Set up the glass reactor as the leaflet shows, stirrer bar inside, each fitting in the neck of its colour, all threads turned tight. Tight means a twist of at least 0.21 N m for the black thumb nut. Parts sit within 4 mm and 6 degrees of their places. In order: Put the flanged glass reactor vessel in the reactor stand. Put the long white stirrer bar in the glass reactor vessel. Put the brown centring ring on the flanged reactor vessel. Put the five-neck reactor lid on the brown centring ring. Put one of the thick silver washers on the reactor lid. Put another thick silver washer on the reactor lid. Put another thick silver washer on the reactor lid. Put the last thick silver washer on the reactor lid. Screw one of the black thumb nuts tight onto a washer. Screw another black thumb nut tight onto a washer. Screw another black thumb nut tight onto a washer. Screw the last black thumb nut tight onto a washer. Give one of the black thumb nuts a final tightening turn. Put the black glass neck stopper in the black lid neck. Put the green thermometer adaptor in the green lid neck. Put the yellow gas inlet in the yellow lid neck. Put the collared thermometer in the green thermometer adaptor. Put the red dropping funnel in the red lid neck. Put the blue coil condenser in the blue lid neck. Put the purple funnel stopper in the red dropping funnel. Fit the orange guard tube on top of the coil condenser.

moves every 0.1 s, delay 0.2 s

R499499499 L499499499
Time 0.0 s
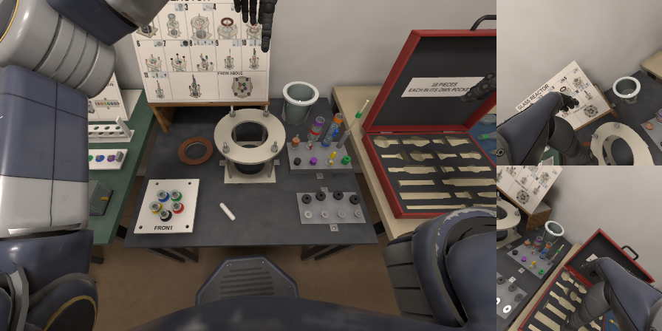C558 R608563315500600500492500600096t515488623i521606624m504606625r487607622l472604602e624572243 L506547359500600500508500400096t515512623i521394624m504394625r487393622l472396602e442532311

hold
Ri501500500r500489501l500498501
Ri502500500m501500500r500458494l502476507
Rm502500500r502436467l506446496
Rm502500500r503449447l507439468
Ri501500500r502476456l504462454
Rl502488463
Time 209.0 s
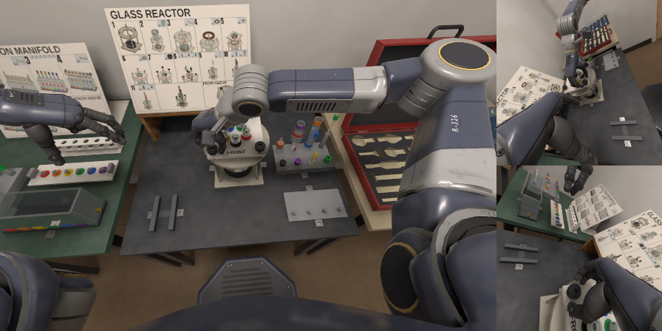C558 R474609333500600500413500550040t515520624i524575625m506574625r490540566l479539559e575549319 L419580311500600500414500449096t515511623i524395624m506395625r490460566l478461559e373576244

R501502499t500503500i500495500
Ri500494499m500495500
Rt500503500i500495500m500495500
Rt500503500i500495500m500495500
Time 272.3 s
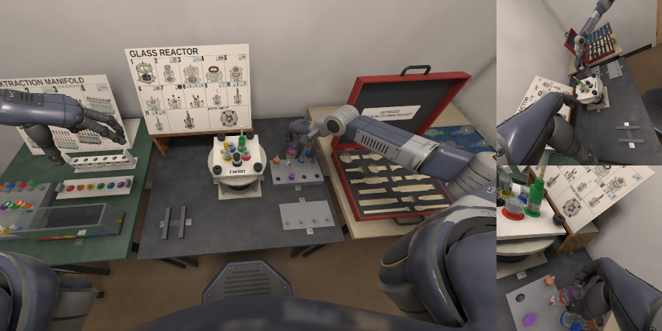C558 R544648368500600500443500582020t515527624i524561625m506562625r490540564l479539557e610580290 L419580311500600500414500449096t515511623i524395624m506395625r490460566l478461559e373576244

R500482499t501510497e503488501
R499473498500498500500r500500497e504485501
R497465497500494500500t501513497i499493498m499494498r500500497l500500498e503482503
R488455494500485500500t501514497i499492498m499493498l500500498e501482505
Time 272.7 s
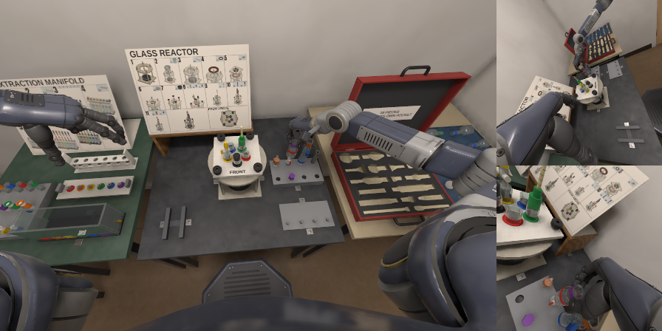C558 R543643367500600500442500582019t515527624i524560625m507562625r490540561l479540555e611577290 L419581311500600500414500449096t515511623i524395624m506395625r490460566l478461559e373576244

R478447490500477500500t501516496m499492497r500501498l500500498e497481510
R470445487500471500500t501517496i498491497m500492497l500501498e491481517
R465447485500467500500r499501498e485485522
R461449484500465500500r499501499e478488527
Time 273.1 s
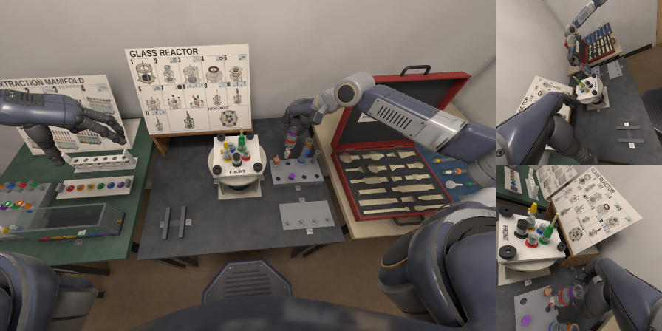C558 R536622365500600501423500564018t515527624i524560625m506561625r491540558l479540552e611569292 L419580311500600500414500449096t515511623i524395624m506395625r490460566l478461559e373576244

R458452483499465500500e472487531
R457457482499467500500r500502499l500501500e468483532
R457461482499469500500e464485531
R460469483500475501500e465488525
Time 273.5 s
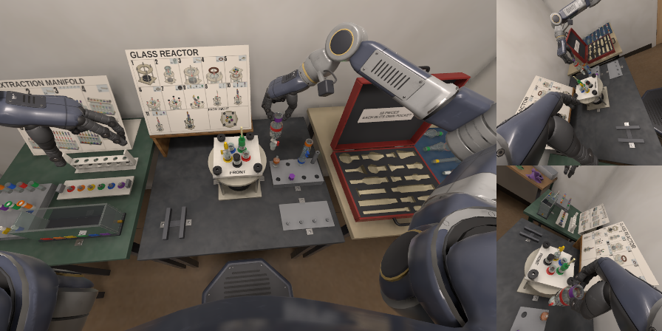C558 R519600358500600501401500516018t515527624i523560625m506561625r490541557l479541551e603562303 L419581311500600500414500449096t515511623i524395624m506395625r490460566l478461559e373576243

R465481485500481501500e470491519
R474495487500486500500
R481505491500490500500
R490510495499494500500
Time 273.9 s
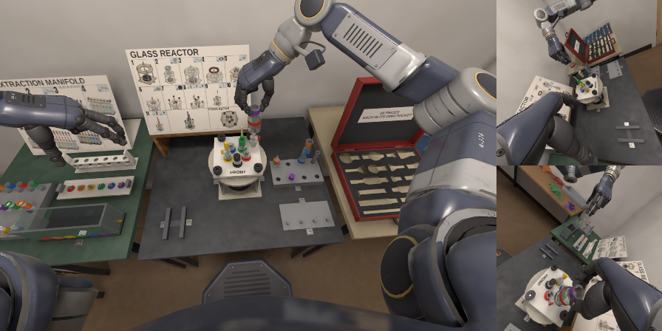C558 R501590350500600501403500478018t515527624i523560625m506561625r490543556l478542551e586557315 L419581310500600500414500449096t515511623i524395624m506395625r490460566l478461559e373577243

R498509498500497500500
R501506499
hold
hold
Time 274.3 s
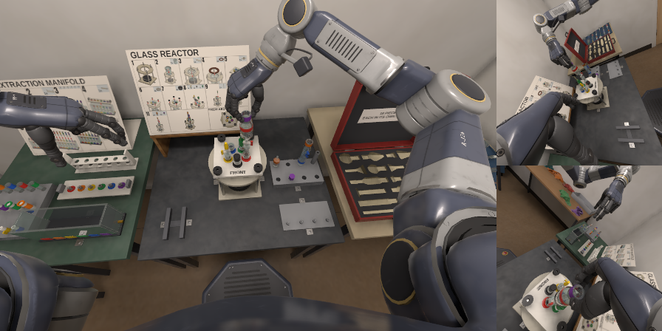C558 R498594349500600500404500471018t515527624i523560625m506561625r490543556l478542551e583559317 L419581310500600500414500449096t515511623i524395624m506395625r490460566l478461559e373577243

hold
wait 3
R502499498
hold
hold
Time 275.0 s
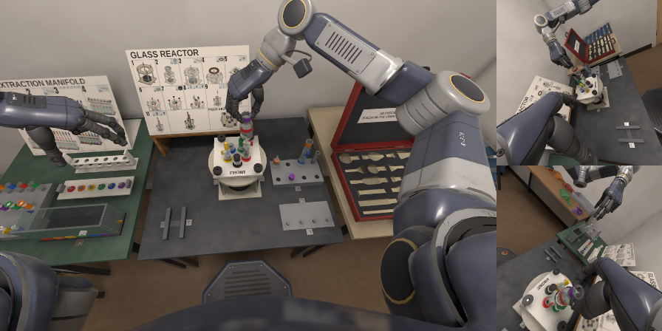C558 R498594349500600501404500472018t515527624i523560625m506561625r490543556l478542551e583560317 L419581310500600500414500449096t515511623i524395624m506395625r490460566l478461559e373577243

hold
R501501498
R501502498500500501500
R500502498
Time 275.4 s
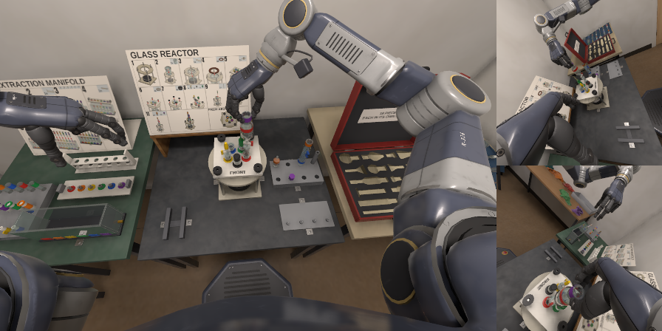C558 R498594349500600501404500472018t515527624i523560625m506561625r490543556l478542551e583560317 L419581310500600500414500449096t515511623i524395624m506395625r490460566l478461559e373577243

R500501498
hold
R501499498
hold
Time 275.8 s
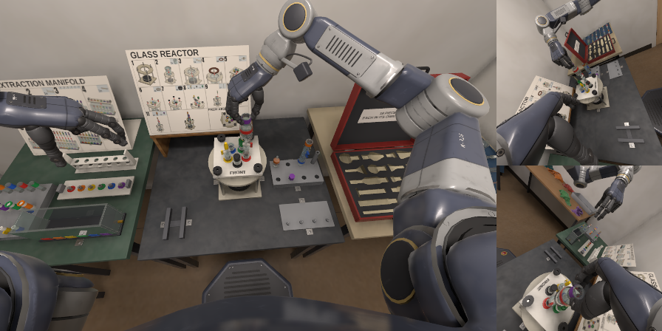C558 R497595349499600501404499472018t515527624i523560625m506561625r490543556l478542551e584561317 L419581310500600500414500449096t515511623i524395624m506395625r490460566l478461559e373577243

hold
R500500499501502500500
R500501499501504500500
R501504499t502517495i499492497m499491496
R501508499500501500500
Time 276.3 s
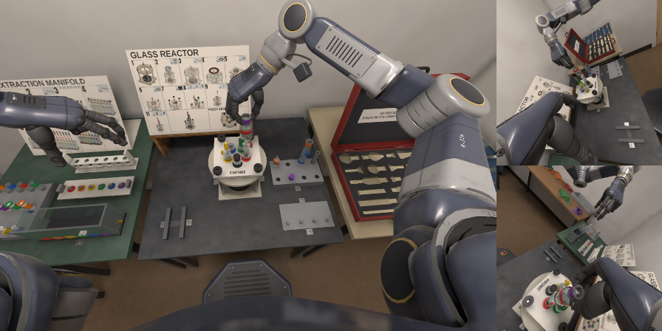C558 R497595349499600501404499473018t515527624i523560625m506561625r490543556l478542551e584561316 L419581310500600500414500449096t515511623i524395624m506395625r490460566l478461559e373577243

R501511499e502502499
R501513499e500504500
R501511499e501506499
R501508498
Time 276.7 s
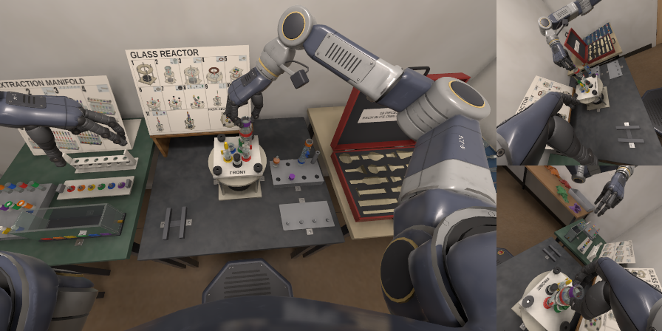C558 R497599349499600501403500476018t515527624i524560625m505561625r490543556l478542551e585562316 L419581310500600500414500449096t515511623i524395624m506395625r490460566l478461559e373576244

R501505498
hold
hold
hold
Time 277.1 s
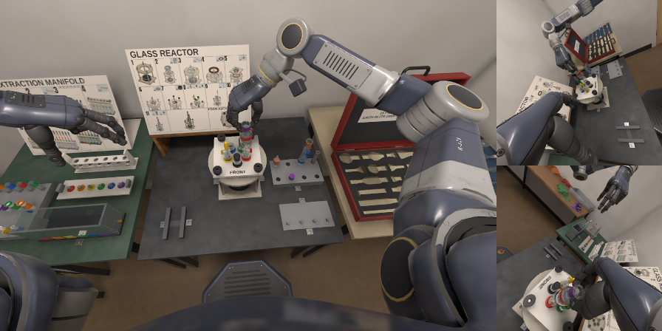C558 R497602349499600501403500475018t515527624i524560625m505561625r490543556l478542551e585563316 L419581310500600500414500449096t515511623i524395624m506395625r490460566l478461559e373577243

Rt501508498i499496499m500496498
R501499499t501500500i500500501m500499500
Rt500499500i500502500m500502500
R501497499t500498500i500503500m500503500
R501492499t500497500i500504499m500504500
R502485499t500501500i500500499m500499500
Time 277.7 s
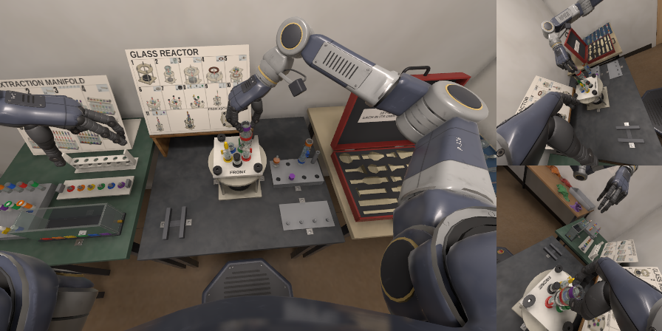C558 R497602349499600501403500475022t515525624i524561626m505562625r490543556l478542551e585563316 L419581310500600500414500449096t515511623i524395624m506395625r490460566l478461559e373577243

R505479500t500493500i500510500m500508500r500499502l500499502
R509477502500499499500t500495500i500511500m500509500r500497504l501497503
R521483506499499498500m501509500r500498506l501498505e504490499
R533494510498498498500i500504500r500499503l500500504e509494495 Le500499502
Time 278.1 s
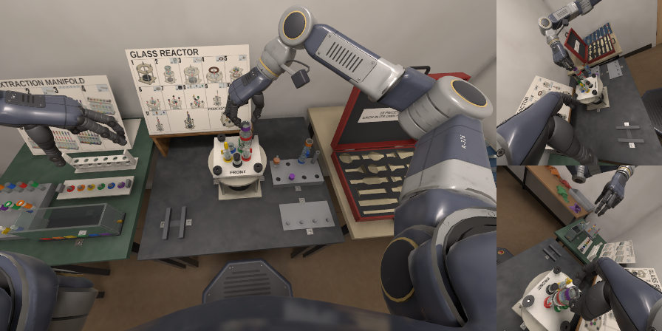C558 R498596349499600501403500475026t515524624i524565625m505565625r490543557l478541551e585561316 L419581310500600500414500449096t515511623i524395624m506395625r490460566l478461559e373577243

R544507514498497497500r500500502l500500503e512502494
R551518516498496495500m500501500r500500502e511505494
R552525516497496495500l500500502e508508495
R550529516497496495500r500500502l500500502e504508498
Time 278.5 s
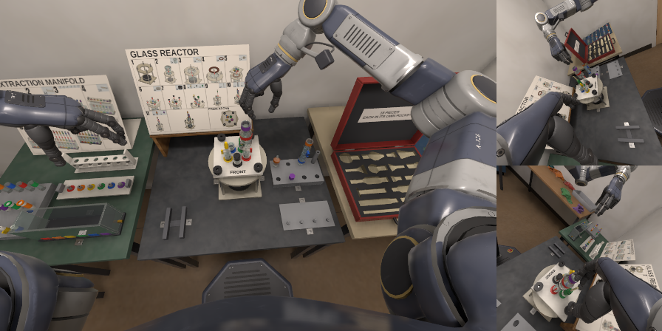C558 R511593354503600499404502472040t515519624i524574625m506574625r490540562l478540557e589558314 L419581310500600500414500449096t515511623i524395624m506395625r490460566l478461559e373576244

R548534515497496494500r500500502e501509499
R545535515498496494500r500500502e497510502
R543537514498496494500r500500502l501500501e494511503
R540540512498496494500e491511505
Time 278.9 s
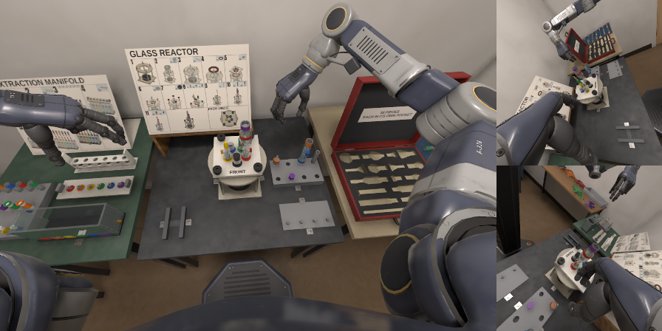C558 R534606361511599495406508466041t515519624i524574625m506574625r490540564l478539559e592562312 L419580310500600500414500449096t515511623i524395624m506395625r490460566l478461559e373576243

R533539510498497495500e489510505
R526535508499498496500
R518530505500498497500
R511525503500499498500
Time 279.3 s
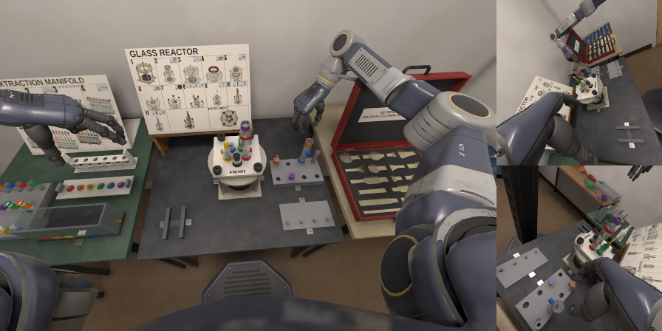C558 R552624367519598492409514461041t515519624i524574625m506575625r490540566l479539560e589567313 L419580310500600500414500449096t515511623i524395624m506395625r490460566l478461559e373576243

R505516501
R502509499500499499500
R501504499
R500501499
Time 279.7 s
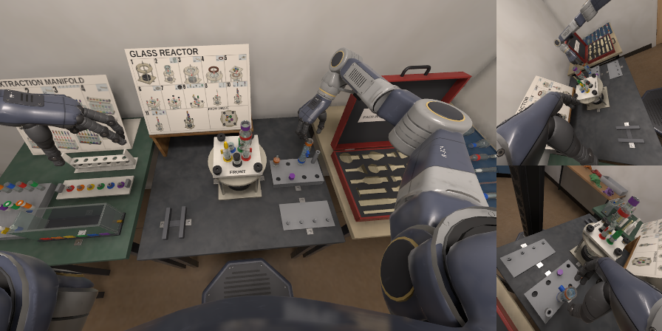C558 R557635369522597491410516459041t515519624i524574625m506575625r490540566l479539560e585572314 L419580310500600500414500449096t515511623i524395624m506395625r490460566l478461559e373576243

R500500499
hold
hold
hold
hold
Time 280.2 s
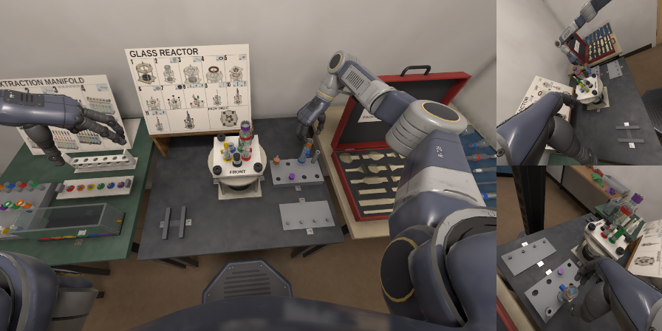C558 R557636369523597492411517458041t515519624i524574625m506575625r490540566l479539560e584572315 L419580310500600500414500449096t515511623i524395624m506395625r490460566l478461559e373576243

hold
R500499498
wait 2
R500508498500501500500
R500517498t500501500
R500519498t501506500i500498500m500498500r500500499l500500499
R501516498t500503500i500497500m500497500r499500500l500499500
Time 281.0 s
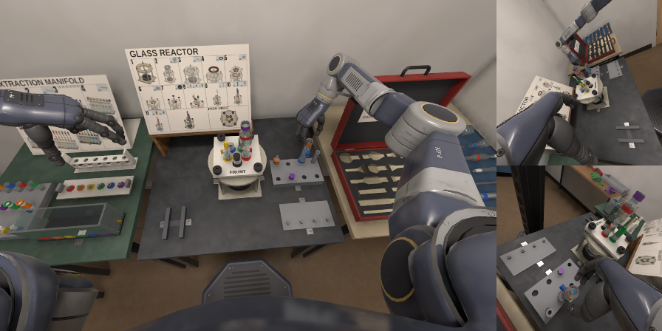C558 R557639369523597491410517459041t515519624i524574625m506575625r490540566l479539560e584573315 L419580310500600500414500449096t515511623i524395624m506395625r490460566l478461559e373576243

R500509498t500505500i500496500m500495500r500500501
R500502499t500504500i500496500m500495500r500500501
Rt500504500i500496500m500495500
Rt500504500i500496500m500495500l500501500
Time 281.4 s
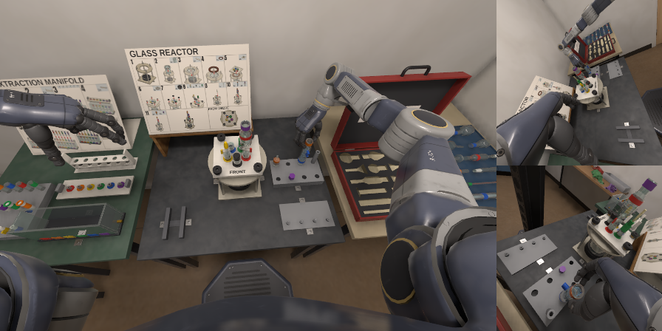C558 R557645368523597491410517459031t515524624i524570625m506570625r490540566l479538560e583576315 L419580310500600500414500449096t515511623i524395624m506395625r490460566l478461559e373576243

Rt500504500i500496500m500495500
Rt500504500i500496500m500495500
Rt500502500i500496500m500495500
Rt500499500i500496500m500501500
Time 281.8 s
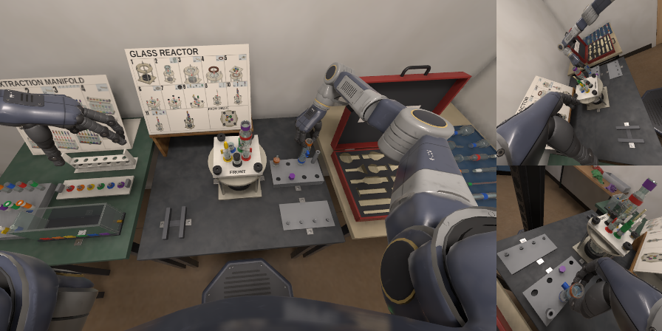C558 R557645369523597491410517459023t515528625i524566625m506565625r490540566l479539560e583576315 L419580310500600500414500449096t515511623i524395624m506395625r490460566l478461559e373576243

Ri500495500
Rt501508498i499498499m500496498r500500499l500500499
Rt501516496i499497498m500492497r500500497l500500497
R501498498t501513497i499498499m500494499l501500497
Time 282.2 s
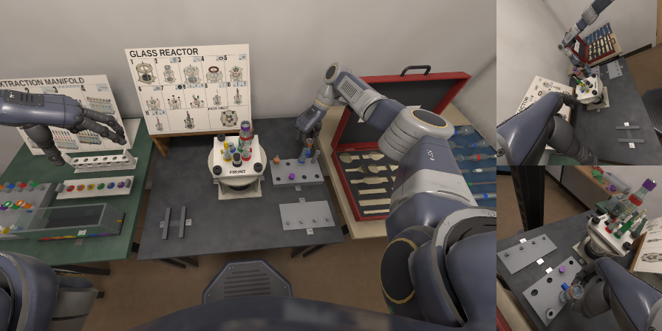C558 R557645369523597491410517459023t515526625i524563626m506565625r490540566l479539560e583576315 L419580310500600500414500449096t515511623i524395624m506395625r490460566l478461559e373576243

R501491498t501513497i499495499m500494499r500500497
R500482499i499494499m500493498r500500497l501501498e503489501
R498474500500503500500i499493498r500500497l501500498
R496468502500507500500t501514496m499493497r500500497l500500498
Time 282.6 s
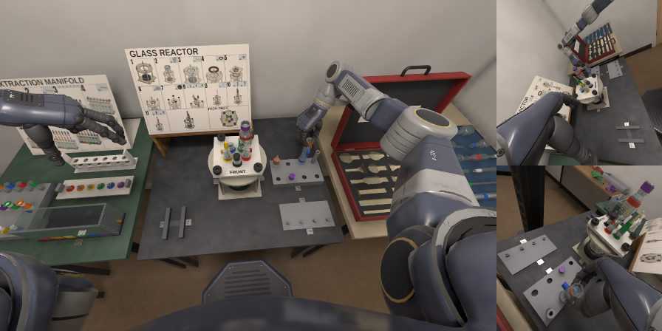C558 R557641369522597492410517459020t515529624i524564626m507563626r490540563l479540556e584574314 L419580310500600500414500449096t515511623i524395624m506395625r490460566l478461559e373576243

R487460510500516500500t501515495i499492497m499492496r500500497l500500498
R477454517500524500500t501517495m499491496l500500498
R469451520500531500500r500501497l500501498e495478504
R465451519500536499500m500492497l500501498e497475504
